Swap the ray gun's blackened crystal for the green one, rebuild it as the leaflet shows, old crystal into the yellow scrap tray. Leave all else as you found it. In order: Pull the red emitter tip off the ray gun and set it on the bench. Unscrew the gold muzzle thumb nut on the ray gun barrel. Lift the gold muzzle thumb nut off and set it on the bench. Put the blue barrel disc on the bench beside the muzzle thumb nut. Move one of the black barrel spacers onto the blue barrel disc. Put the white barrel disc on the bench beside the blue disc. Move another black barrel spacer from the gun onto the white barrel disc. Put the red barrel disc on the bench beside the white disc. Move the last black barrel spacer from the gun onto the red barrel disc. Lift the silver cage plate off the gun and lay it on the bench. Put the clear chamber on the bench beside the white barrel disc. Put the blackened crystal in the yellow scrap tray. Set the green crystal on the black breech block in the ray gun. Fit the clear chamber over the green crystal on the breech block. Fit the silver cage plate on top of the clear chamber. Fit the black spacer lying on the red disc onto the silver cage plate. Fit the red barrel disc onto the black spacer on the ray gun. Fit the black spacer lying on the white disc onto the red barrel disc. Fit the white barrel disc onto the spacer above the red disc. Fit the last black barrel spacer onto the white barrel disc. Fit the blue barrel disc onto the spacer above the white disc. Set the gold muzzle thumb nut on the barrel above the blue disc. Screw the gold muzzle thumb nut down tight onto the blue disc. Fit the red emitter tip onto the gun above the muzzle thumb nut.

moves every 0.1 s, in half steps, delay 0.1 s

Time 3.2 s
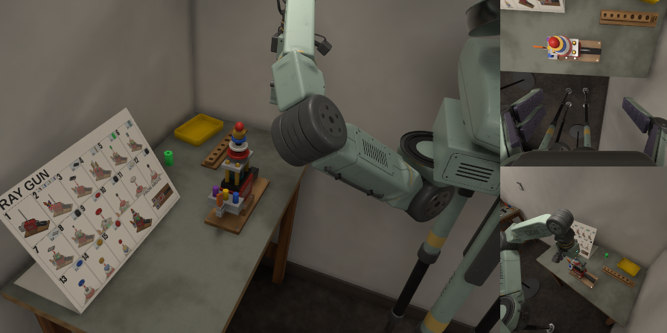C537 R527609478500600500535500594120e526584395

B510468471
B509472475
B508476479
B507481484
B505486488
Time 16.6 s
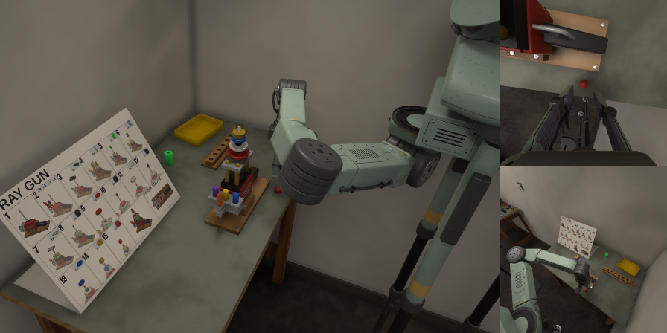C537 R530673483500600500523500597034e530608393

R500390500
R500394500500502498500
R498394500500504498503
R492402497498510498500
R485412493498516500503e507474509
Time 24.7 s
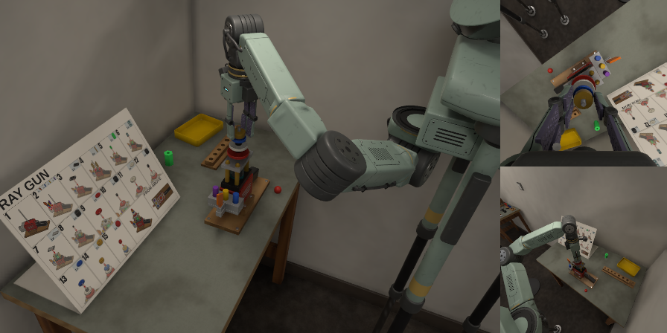C537 R498632463500600500408500461036e537600388

R500500500500612500500e502498498
R500500500500610500500e500500500
R500500500500614500500e500500500
R500500500502614498500e500500500
R500500500500610498500e498502500
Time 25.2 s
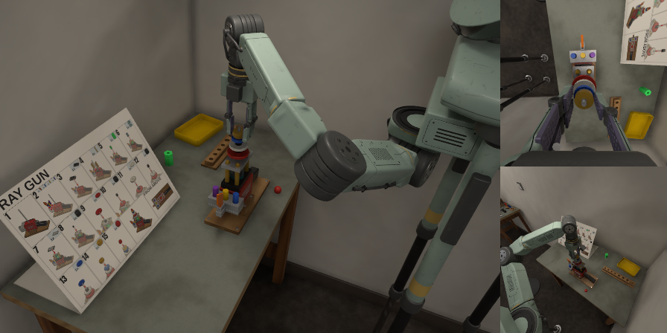C537 R498632463500600500420500560036e537601388

R500500500500612500500e502498500
R500500500500612500500e500500500
R500500500500612500500e500500500
R500500500500614500500e502498500
R500500500500612500500e498504500
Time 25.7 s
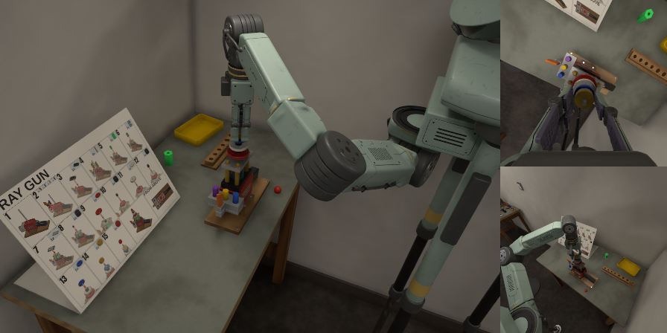C537 R498632463500600500511500599036e537601388

R500500500500612498500
R500500500500604498490e484524503
R500502500500568500500
R500500500500520500500e504496498
R500500500500460500500
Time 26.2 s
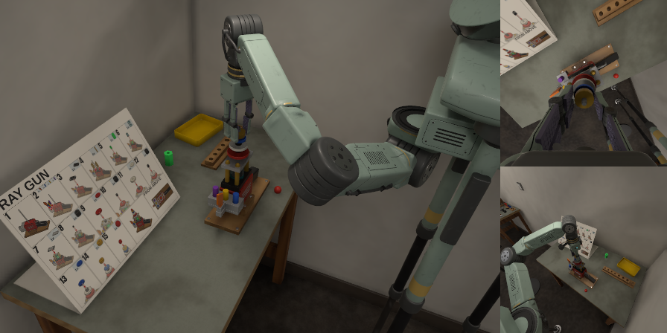C537 R498632464500600500580500560031e535604388

R498500498500412500500
R500500498500388500500
R500500498498386500500e532446501
R500500498498384500500e524460502
R500500498498386500500e510484501
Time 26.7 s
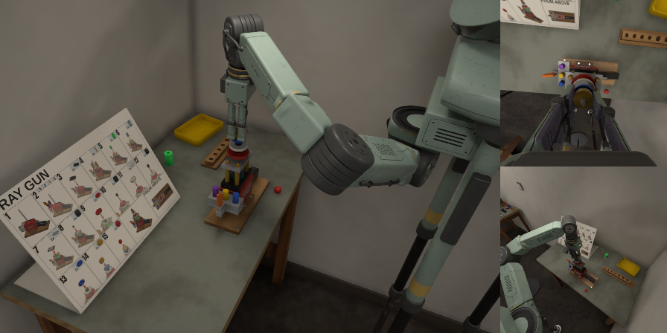C537 R498632464500600501509499600030e541594388

R500500498498386500500e502496500
R500500496498382500500e500500500
R500500496498384500500e504494502
R500500496498386500500e502496502
R500500496498386500500e496504500
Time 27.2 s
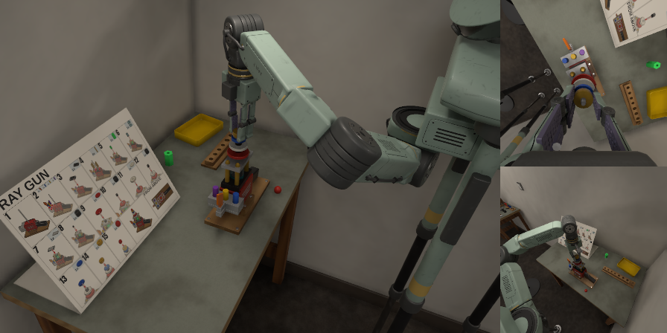C537 R498632464500600501419499559030e542593388

R500500496498382500500e500498500
R502500496498382500500e500498500
R502500496498384500500e496504500
R502498496500384498500e502498500
R502498496500386500500e502500500
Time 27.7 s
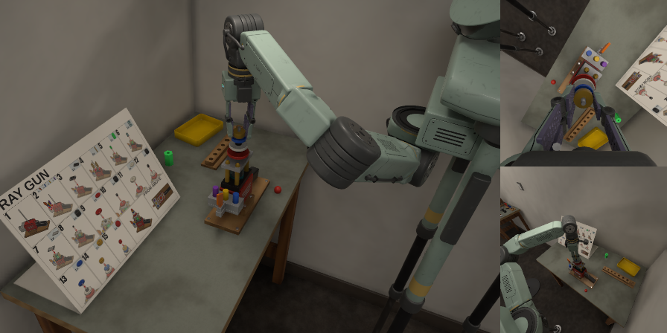C537 R497632464500600500409500459030e542593388

R502498498498384500500e502496502
R502500498498382498500e500496502
R502500498498384500500e498504498
R502500498498384500500e500500500
R502500498500386500500e502498500
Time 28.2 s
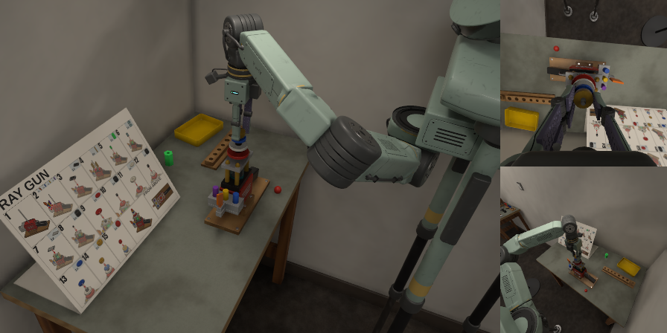C537 R497632464500600500489500401030e542594388

R502500498500384500500e502496500
R502500500500386500500e500500500
R502500500500386500500e498502502
R500498500500388500500e498502502
R500498500500386500500e502494502
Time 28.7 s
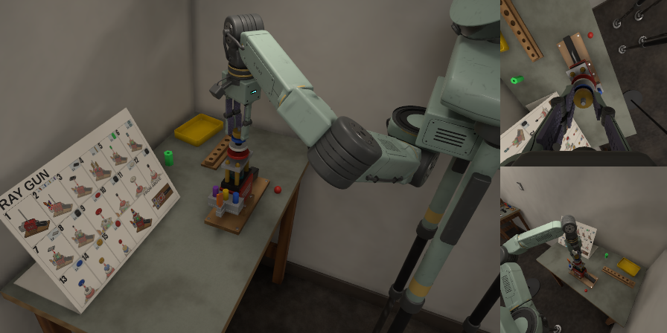C537 R498632463500600500582500442030e542594388

R500498500500386500500e500496502
R500498500500392500500e498500502
R500500500500432500500
R500500500500474500500e498500502
hold
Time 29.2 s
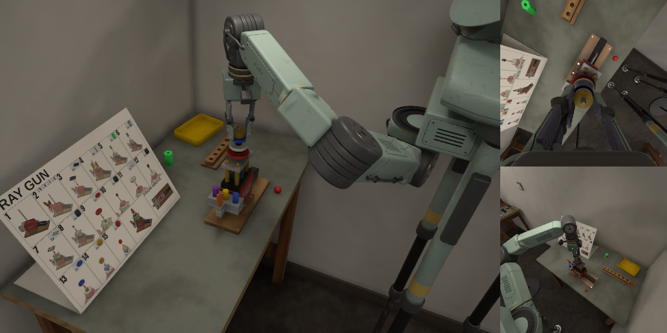C537 R498632464500600500598500520030e542593388

hold
R500500500500502500510
R500500498500510500506
R500500500500548500500
R500500500500588500500
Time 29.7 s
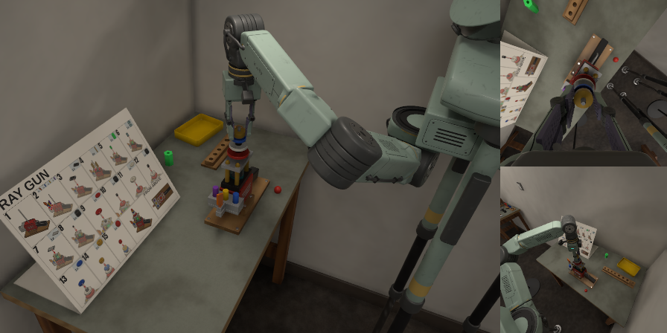C537 R498632463500600500599500514036e541595388

R500500500500610498500
R498500500498612500500e484522503
R500500500500612500500e498500502
R502500500500612500500e498502500
R500500500500612500500e500498500
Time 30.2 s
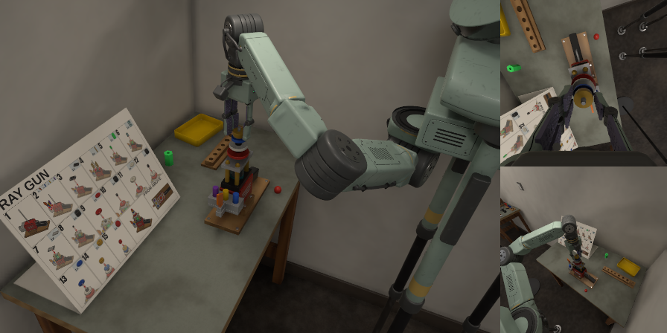C537 R498631463500600500565500424036e537600388

R498500500500614500500e498500502
R500500500500614500500e500500500
R500500500500612500500e502498500
R500500500500614500500e498504500
R500500500500614498500e500500500
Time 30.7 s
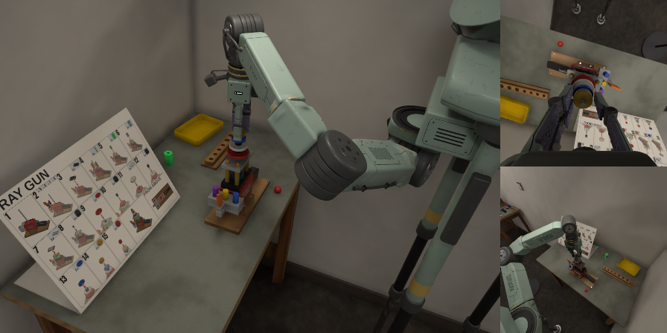C537 R498631463500600500467500406036e537601388

R500500500500610498500e500500500
R500500500500612500500e502498500
R500500500502612500500e502498500
R500500500500614500500e498502500
R500500500500612500500e500498500
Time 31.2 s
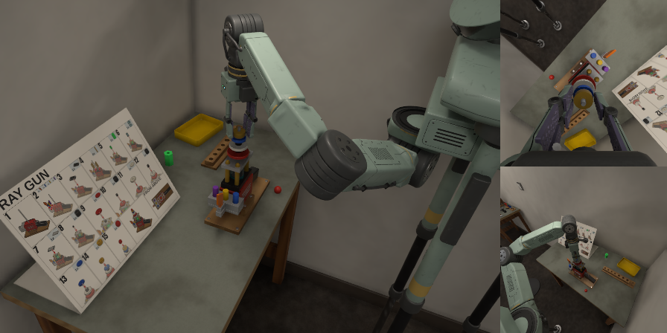C537 R498631463500600500402500481036e537601388

R500500500500612500500e500500500
R500500500500612500500e500500500
R500500500500614498500e500500500
R500500500500612498500e498502500
R500500500500614500500e502498500
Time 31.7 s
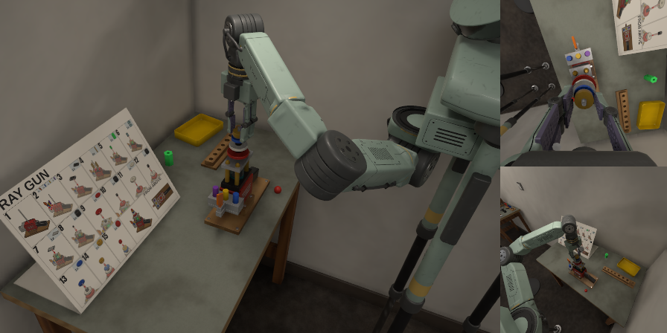C537 R498632463500600500434500575036e537601388

R500500500500612500500e500500500
R500500500500610500500e500500500
R500500502502614498500e502498500
R500500500500612498500e498504500
R500500500500612500500
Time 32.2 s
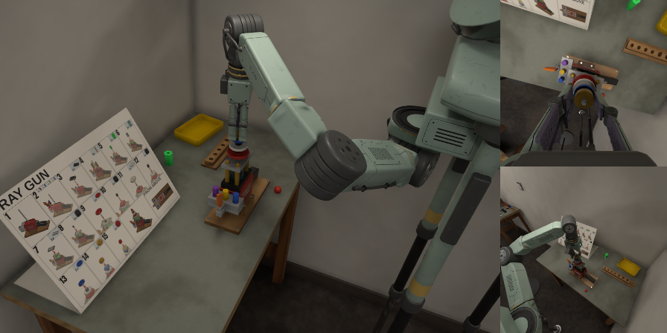C537 R498632463500600500531500595036e537601388

R500500500500604500490e484526501
R500502500500568500500
R500500500500520500500e504494500
R500500498500458500500
R500500498500412500500
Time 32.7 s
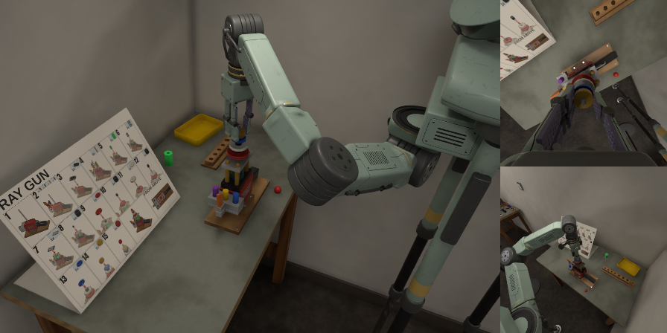C537 R498632464500600500577500564030e536602388

R500500498498390500495
R500500498498386500500e532446501
R500500498498384500500e524460502
R500500498498382500500e510482501
R500500498498386500500e500498500
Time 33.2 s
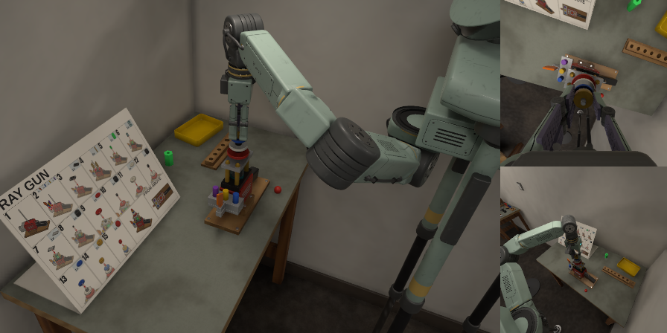C537 R498632464500600501489499599030e542593388

R500500498498384500500e500500500
R500500498498386500500e500500500
R500500498498384500500e500500500
R500500498498386500500e498502500
R500500498498384500500e504492502
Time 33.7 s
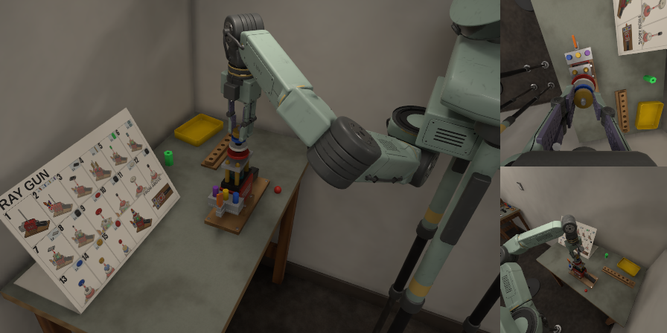C537 R498631464500600500408500540030e541594388

R502500498500386500500e502498500
R502500498500386500500e496506500
R502500498500386500500e500500500
R502500498500386500500e500500500
R502500498498388500500e502494502
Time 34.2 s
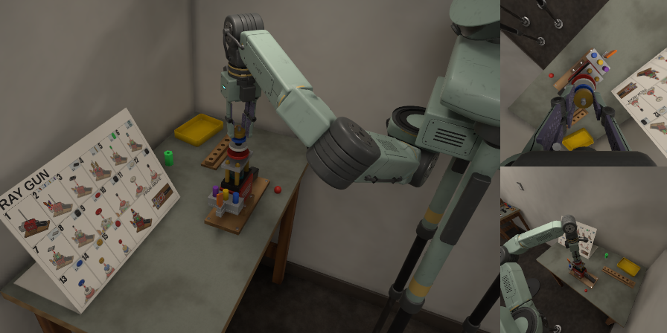C537 R498631464500600500420500440030e542593388

R502500498498386500500e502496502
R502500498500386500500e496506500
R502500498500386500500e500500500
R502500498500386500500e500496502
R502500498500384500500e496506500
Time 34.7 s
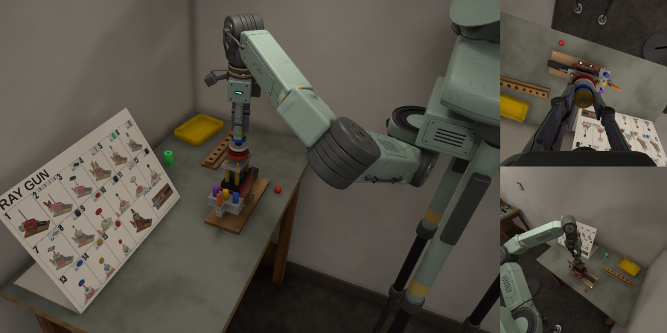C537 R498631464500600500511500401030e542593388

R500500498500386500500e498502500
R500500500500388500500e500496502
R500500500500388500500e500498502
R500500500500386500500e500500502
R500500498500386500500e498502500
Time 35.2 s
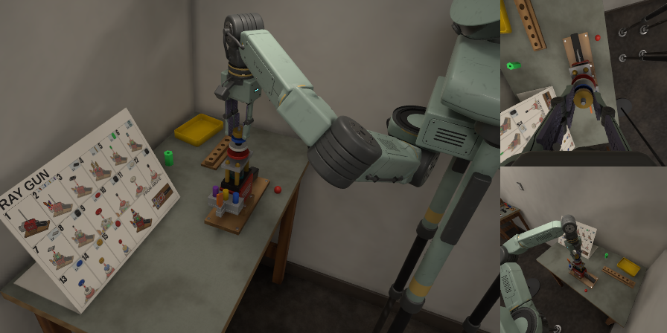C537 R498631464500600500592500460030e542593388

R500500498500394500500e500498500
R500500498498432500500e500498502
R500500498498474500500
hold
R500500498500500500500
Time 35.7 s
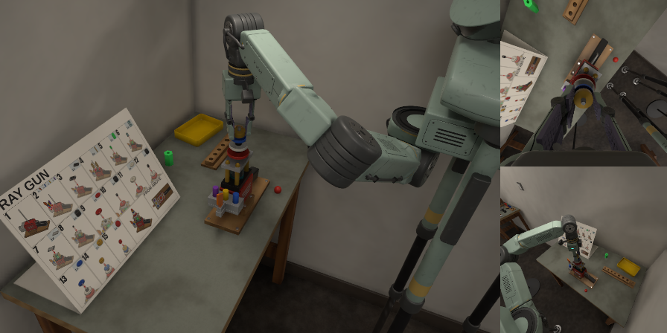C537 R498631464500600500598500520030e542593388

R500500498500500500510
R500500500500502500506
R500500500500512500500
R500500502500550500500
R500500502500588500500
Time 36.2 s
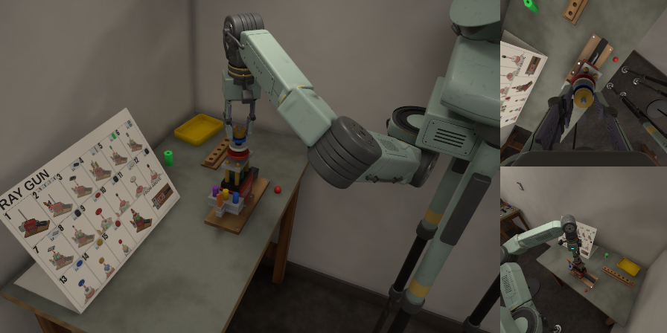C537 R498631463500600500599500513036e541595388

R500500502500608500500
R500500500500612500500e484524501
R500500500500612500500e498502500
R500500500500612500500e498500502
R500500500500612500500e500500500
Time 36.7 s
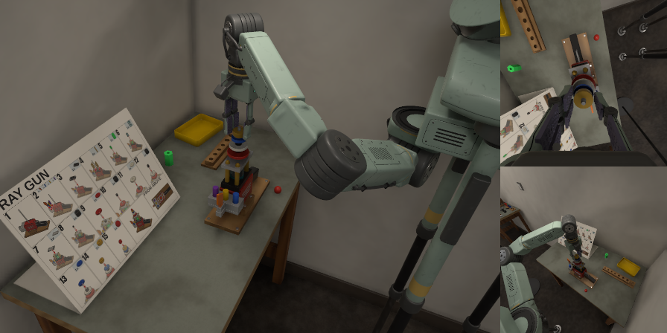C537 R498631464500600500565500424036e537600388

R500500500500612500500e498502500
R500500500500612500500e500498500
R500500500500612500500e502496500
R500500500500610500500e498502502
R500500500500610500500e500502500
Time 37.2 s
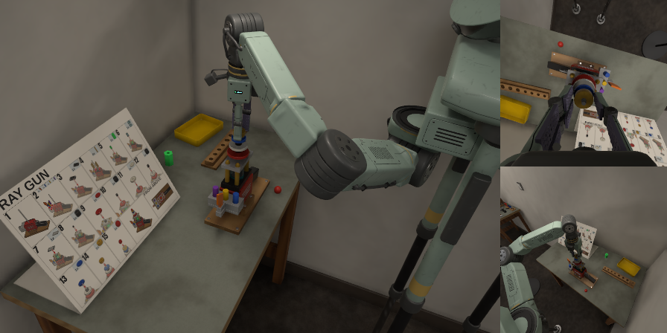C537 R498631464500600500476500403036e537600388

R500500500500614500500e500502500
R500500500500612500500e500498500
R500500500500614498500e502496500
R500500500500612498500e498502500
R500500500500612500500e502498500
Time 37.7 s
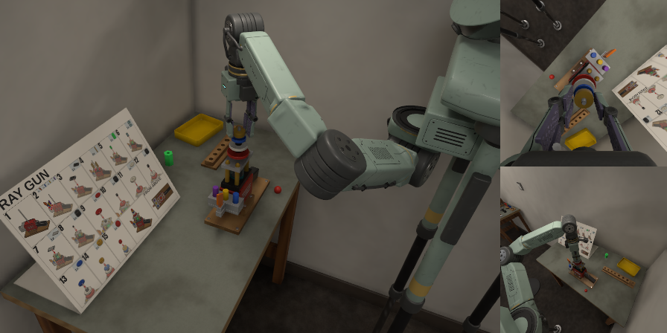C537 R498631464500600500402500480036e537600388

R500500500500614500500e500502500
R500500498500612500500e500502500
R500500500500614498500e500500500
R500500500500612500500e498502500
R500500500500612500500e502496500
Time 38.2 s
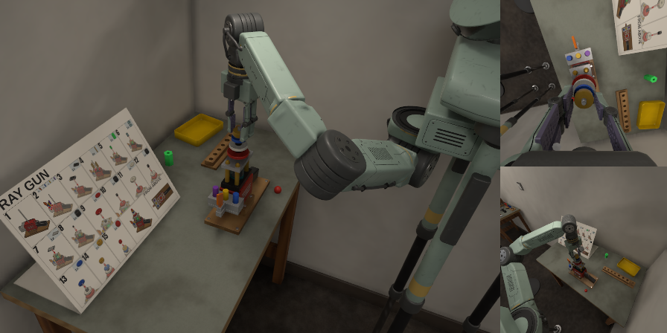C537 R498631464500600500426500567036e537600388

R500500500500612500500e500500500
R500500500500612498500e500500500
R500500500500614498500e500498500
R500500500500610500500e498504500
R500500500502610500500
